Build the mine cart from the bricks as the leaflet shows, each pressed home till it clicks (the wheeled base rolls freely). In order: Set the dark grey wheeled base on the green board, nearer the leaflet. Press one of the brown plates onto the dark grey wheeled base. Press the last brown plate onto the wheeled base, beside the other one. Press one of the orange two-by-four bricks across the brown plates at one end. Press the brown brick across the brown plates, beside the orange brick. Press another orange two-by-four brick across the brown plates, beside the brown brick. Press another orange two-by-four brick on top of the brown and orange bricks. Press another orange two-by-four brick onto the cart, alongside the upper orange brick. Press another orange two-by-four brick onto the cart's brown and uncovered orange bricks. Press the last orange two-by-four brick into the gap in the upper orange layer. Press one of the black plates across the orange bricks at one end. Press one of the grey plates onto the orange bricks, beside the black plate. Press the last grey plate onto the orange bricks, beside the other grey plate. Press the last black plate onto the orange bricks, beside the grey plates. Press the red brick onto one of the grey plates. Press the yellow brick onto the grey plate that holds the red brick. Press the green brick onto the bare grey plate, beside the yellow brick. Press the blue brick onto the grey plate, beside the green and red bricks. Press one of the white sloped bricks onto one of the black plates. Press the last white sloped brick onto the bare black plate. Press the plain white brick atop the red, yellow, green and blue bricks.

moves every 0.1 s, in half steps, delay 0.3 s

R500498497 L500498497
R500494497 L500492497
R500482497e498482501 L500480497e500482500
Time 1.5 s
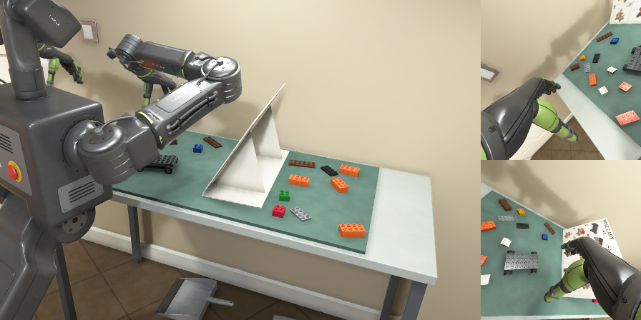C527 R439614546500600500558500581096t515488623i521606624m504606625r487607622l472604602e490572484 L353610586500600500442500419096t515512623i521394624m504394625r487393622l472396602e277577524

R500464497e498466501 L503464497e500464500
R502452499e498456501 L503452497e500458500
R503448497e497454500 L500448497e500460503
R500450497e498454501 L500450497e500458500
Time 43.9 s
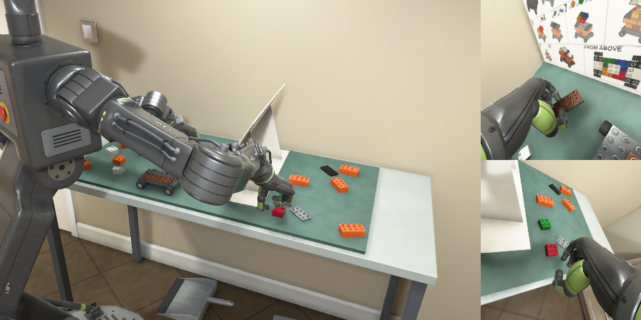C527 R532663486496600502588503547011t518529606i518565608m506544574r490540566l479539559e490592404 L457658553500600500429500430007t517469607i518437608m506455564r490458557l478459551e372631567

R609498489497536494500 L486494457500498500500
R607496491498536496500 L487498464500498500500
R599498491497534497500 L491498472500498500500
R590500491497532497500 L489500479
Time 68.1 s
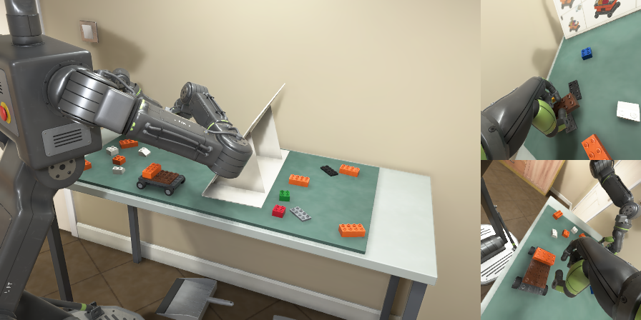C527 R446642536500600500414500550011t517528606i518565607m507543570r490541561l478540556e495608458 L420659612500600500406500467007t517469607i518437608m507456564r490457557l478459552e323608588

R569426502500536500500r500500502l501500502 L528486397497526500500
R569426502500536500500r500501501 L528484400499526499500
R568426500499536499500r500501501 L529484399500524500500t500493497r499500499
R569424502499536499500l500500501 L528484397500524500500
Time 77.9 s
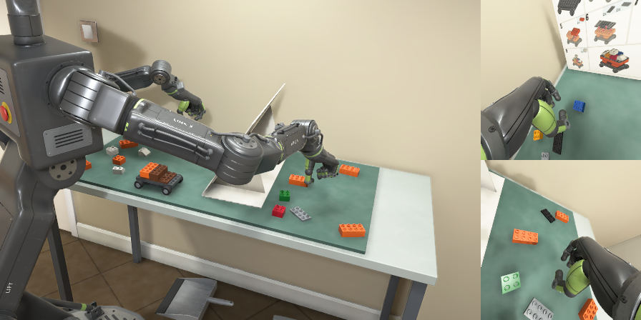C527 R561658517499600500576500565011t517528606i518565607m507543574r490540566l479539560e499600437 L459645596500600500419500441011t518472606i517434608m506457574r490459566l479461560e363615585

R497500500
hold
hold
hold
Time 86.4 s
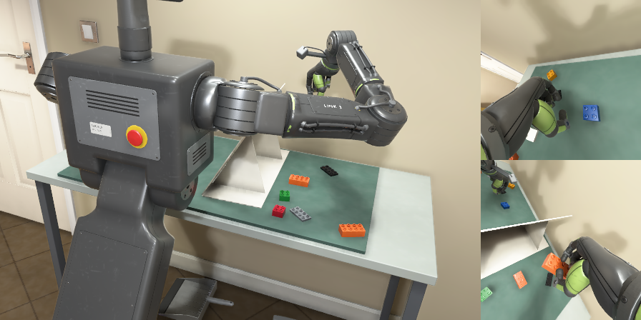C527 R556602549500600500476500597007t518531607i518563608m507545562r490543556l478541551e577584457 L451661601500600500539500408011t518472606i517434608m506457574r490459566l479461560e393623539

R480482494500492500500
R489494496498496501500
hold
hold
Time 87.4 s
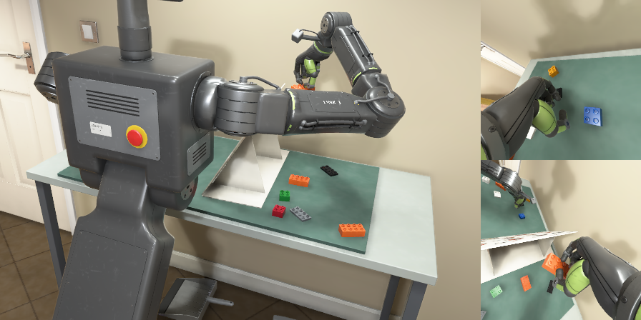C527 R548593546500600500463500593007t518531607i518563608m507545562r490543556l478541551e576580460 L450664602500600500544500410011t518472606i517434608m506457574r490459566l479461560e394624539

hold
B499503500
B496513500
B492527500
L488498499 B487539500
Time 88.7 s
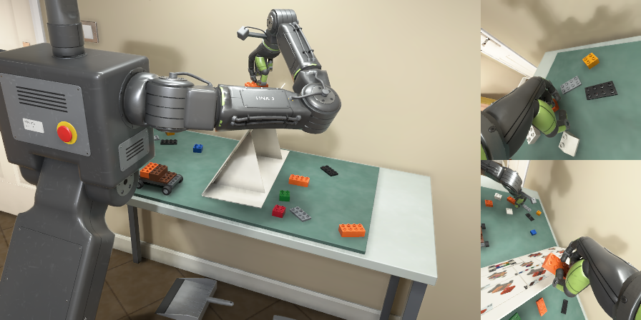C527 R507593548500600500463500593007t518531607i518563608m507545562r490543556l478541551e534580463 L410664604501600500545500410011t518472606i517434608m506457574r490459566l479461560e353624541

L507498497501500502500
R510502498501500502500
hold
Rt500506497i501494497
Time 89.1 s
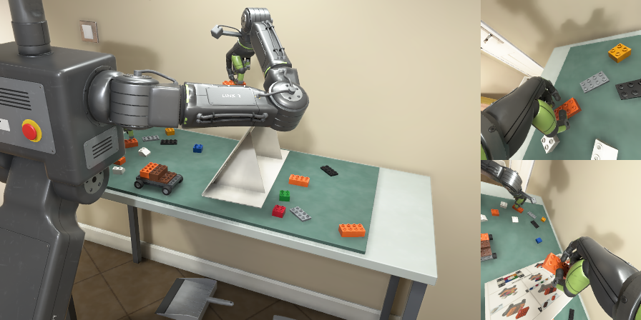C527 R496592549500600500463500593007t518531607i518563608m507545562r490543556l478541551e526580463 L398664604501600500545500410011t518472606i517434608m506457574r490459566l479461560e345624541

Rt500504498i501496498m500500501
Rr500500501l500500501
Rm500499502
hold
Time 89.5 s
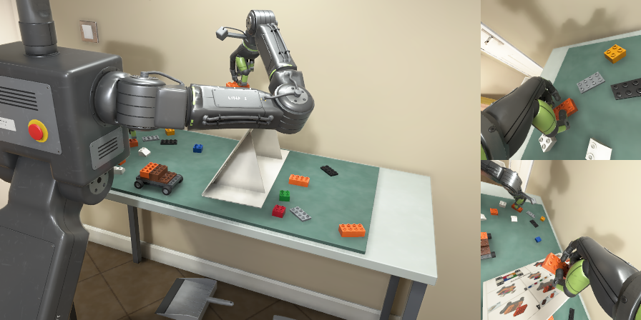C527 R498593549499600500463500593008t518531607i518563608m507545562r490543556l478541551e527580463 L401664604500600500544500410011t518472606i517434608m506457574r490459566l479461560e345624541

hold
L497498499
R492498493500496500500 L488498499
R485500487500490500500 L481496497500498500500
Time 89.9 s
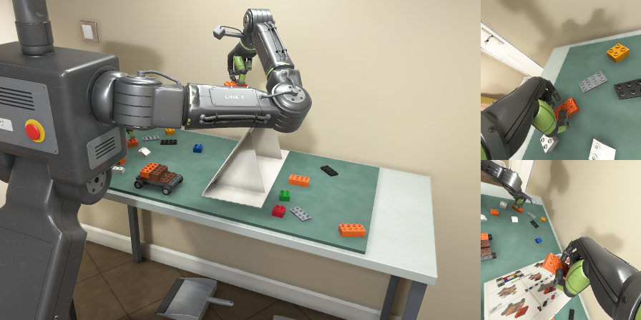C527 R497593549500600500463500593007t517531607i518563608m507544564r490543557l478541552e527580463 L400664604500600500545500410011t518472606i517434608m506457574r490459566l479461560e345624541

R478504481499484498500 L481496497
R473508475500478500500 L484498498
R467512466500470500500
R462514460500466500500
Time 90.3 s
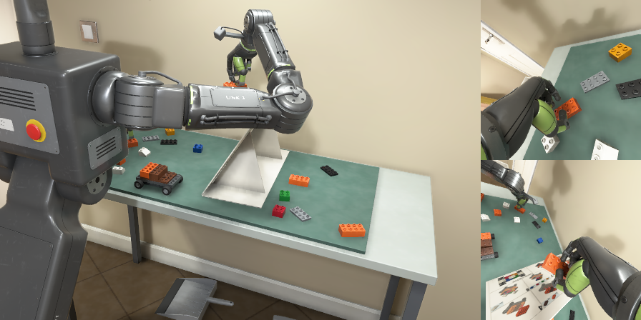C527 R496593547500600500458500591007t517531607i518563608m507544564r490543557l478541552e527581462 L398664604500600500545500411011t518472606i517434608m506457574r490459566l479461560e343624541

R460514459500464500500
R460514459500462500500
R460514459498462501500
R460516459498464501500
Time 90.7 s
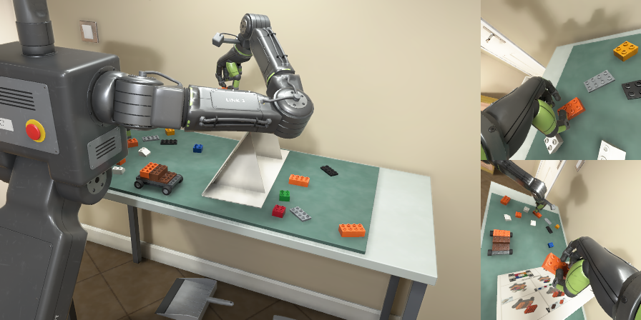C527 R489597540500600500439500579007t517531607i518563608m507544564r490543557l478541552e527583458 L396664604500600500545500411011t518472606i517434608m506457574r490459566l479461560e342625541

R458516460500464500500m500500501r500500501l501500501
R459514457500464500500
R459514457498464501500i500496498
R460514459498464501500
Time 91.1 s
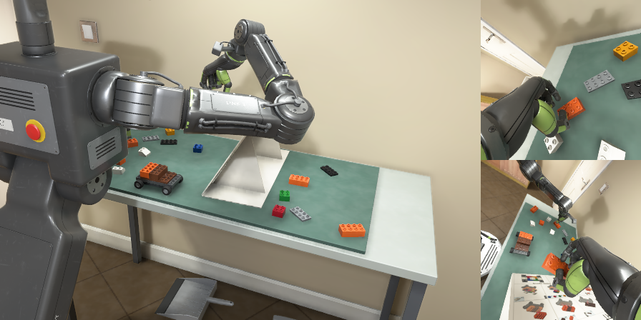C527 R481601531500600500419500559007t517531607i518563608m507544564r490543557l478541552e527585457 L396664604500600500545500411011t518472606i517434608m506457574r490459566l479461560e342625541

R460514459500464500500
R460516459500464500500
R458516460498462501500
R455522463498464501500e497508512
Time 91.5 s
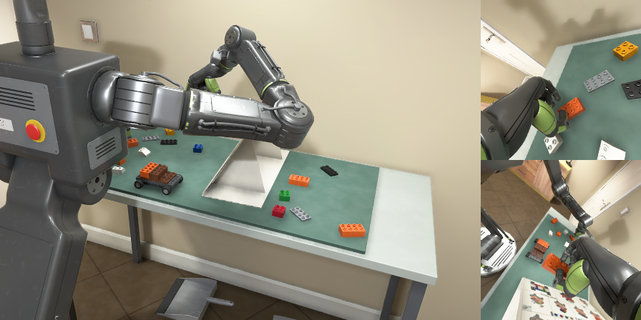C527 R473604523500600500407500537007t517531607i518562608m507544565r490543558l479541553e527587456 L396664604500600500545500411011t518472606i517434608m506457574r490459566l479461560e342625541

R450546481500476500500t501505498i501495498m500500499l500500499e493520514
R445570500r500500499
R450584520500506500500
R457586537500516500500t500506498i501494497m500501499
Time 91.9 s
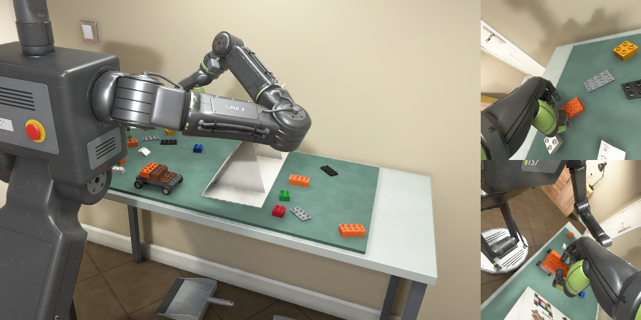C527 R463610514500600500400500508007t517531607i518562608m507544565r490543558l479541553e526591459 L396664604500600500545500411011t518472606i517434608m506457574r490459566l479461560e342625541

R461586541500522500500t500507497r499500499l500500499
R461586541503524501500t500508497i501493496m500501499
R465580540503522501500t501509496i502492496m500500499
R470572535502518499500r500501499
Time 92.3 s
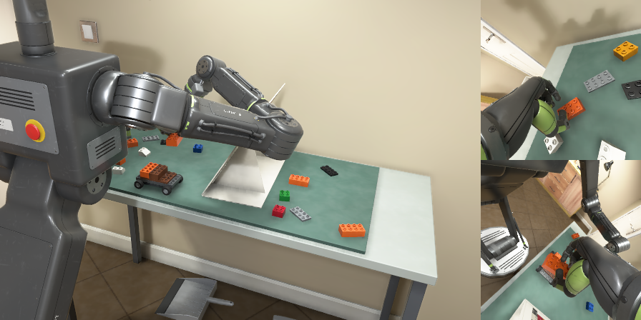C527 R454626518500600499401500511007t518531607i518562608m507544564r490543557l478541552e523599463 L396664604500600500545500411011t518472606i517434608m506457574r490459566l479461560e342624541

R475560528502516499500
R480548520500512500500
R488534512500508500500
R495520504t500506497i500494497
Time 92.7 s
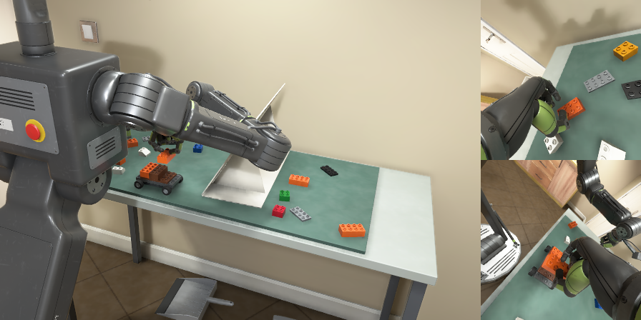C527 R445646528500600499404500528008t518531607i518562608m507545563r490543556l478541551e516610467 L396664604500600500545500411011t518472606i517434608m506457574r490459566l479461560e342625541

R498508501t500504498i500496498
Rm500500501r500499501l501500501
hold
R499498498t501505498m500499502
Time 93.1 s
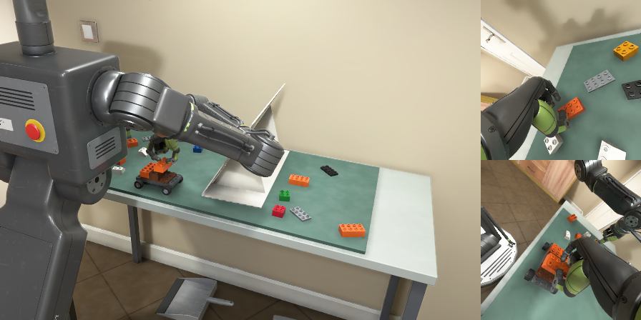C527 R443653530500600499405500532008t517531607i518562608m507545563r490543556l478541551e514612468 L396664604500600500545500411011t518472606i517434608m506457574r490459566l479461560e342625541

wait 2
Ri501495498
R501498497m500501499
hold
Rr500501499
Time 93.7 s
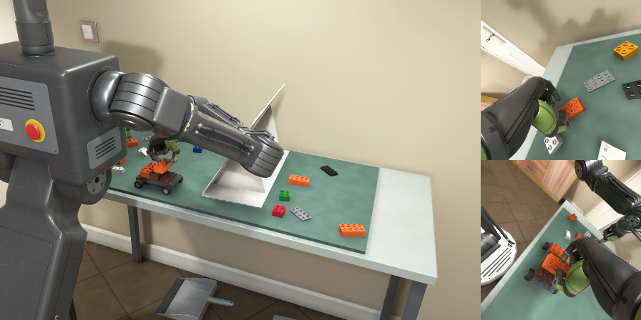C527 R443653531500600499405500532007t518531607i518562608m507544565r490542557l479541552e514613468 L396664604500600500545500411011t518472606i517434608m506457574r490459566l479461560e342625541

Rt500506497i501495497m500500499l500500499
hold
Rm500500499
Ri501494497
Rt501507497
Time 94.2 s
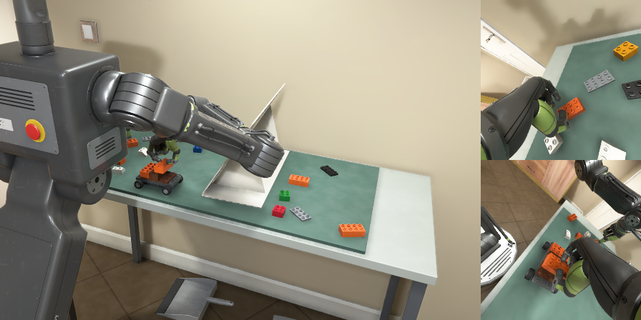C527 R444653531500600499405500532008t517531607i518562608m507545563r490543556l478541551e514613467 L396664604500600500545500411011t518472606i517434608m506457574r490459566l479461560e342625541

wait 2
R506500499502500499500 L504506494499498498500
R513504499 L507516490499496498500
R514512496503498501500i501493497 L505520491500496500500
R509520496 L504520494
R504520498 L503514497
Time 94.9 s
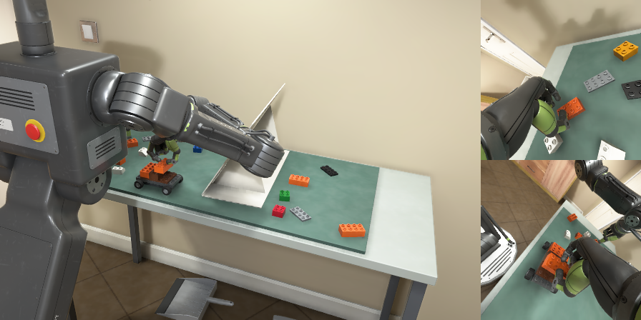C527 R445653531501600500405500532008t518531607i518562608m507545563r490543556l478541551e515612466 L397665604501600500546499411011t518472606i517434608m506457574r490459566l479461560e343625540

R498516501t501508497 L499508498
R496510500 L497504499
R497506497
R497506499t501508496
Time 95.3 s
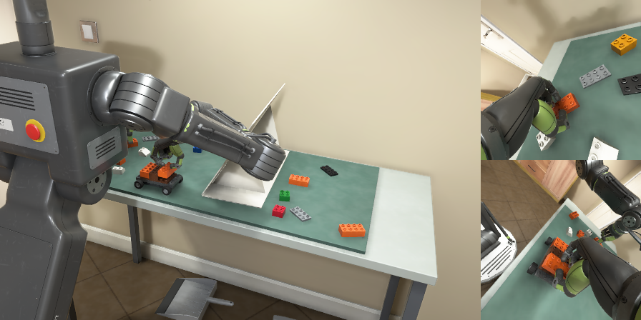C527 R446658531500600501405499532008t518531607i518562608m507545563r490543556l478541551e515614465 L398669603500600500547499412011t518472606i517434608m506457574r490459566l479461560e344627539

R499506498i502492496
R499504498t501509496
hold
hold
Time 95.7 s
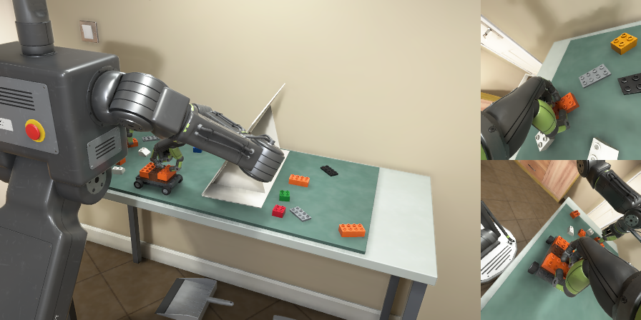C527 R446659531500600501405500532007t518531607i518562608m507545563r490543556l478541551e514614465 L398670603500600500547500412011t518472606i518435608m506457574r490459566l479461560e344627539

R498500496t500507497i501494497 Lt500495500i501505500
R498498496t500502499i500498499 Lt500498500i500502500
R498492496t500499500i500501500 Lt500495498i500504498m500500497r500500498l500500498
R498486496t500497500i500503500 Lt501493497i501506497r500500497l501500497
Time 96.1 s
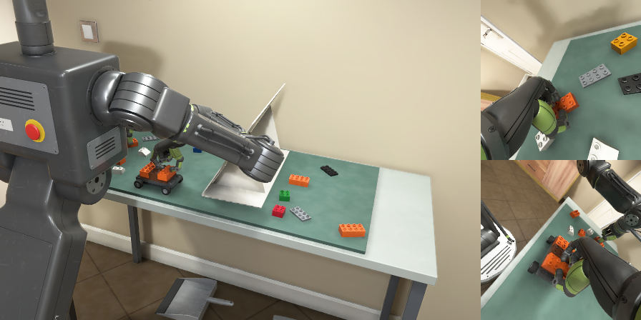C527 R446660531500600501405499532008t518531607i518563608m507545563r490543556l478541551e514614465 L398670603500600500547500412011t518472606i518435608m506457574r490459566l479461560e344627539

Lm500500497
Rm500499502r500499501l500499501 Li501507497m500500497r500500497l501499497
Rm500499505r500500503l501498503 Lt500496498i501505498m500500497r500500497
Ri499500500m500498507r500498506l501498505 Lt500498499i501503499m500500497l500500498
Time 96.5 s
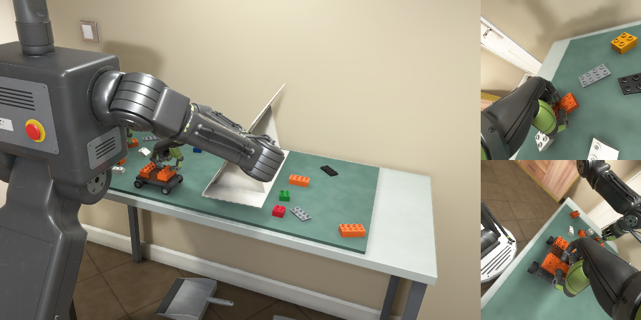C527 R446658531500600501405499532009t518530607i518564608m507545563r490543556l478541551e515614465 L398670603500600500547499412007t518469606i518437607m506457572r490459564l479461558e344627539

R498498501t500505500i500495500m499499509r500498509l501499508 Lm500500497r500500497l500500498
R496498502 Lm500500497l500500498
R495500502i501495500m500501504 Li500503499r500499498l500499498
R496502502i500495500l500500501
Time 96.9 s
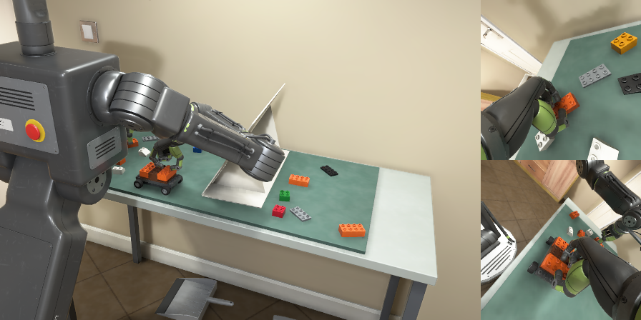C527 R446658531500600501405500532011t518528607i518565608m507543569r490542561l479539555e515614465 L398670603500600500547499412007t518469606i518437607m506457568r490460561l479460555e344627539

R497504499t499501500i500495500
R498510496499500498500t499502500i500495500
R500518496t500502500i501495500
R502526495497500499500t500503500i500495500
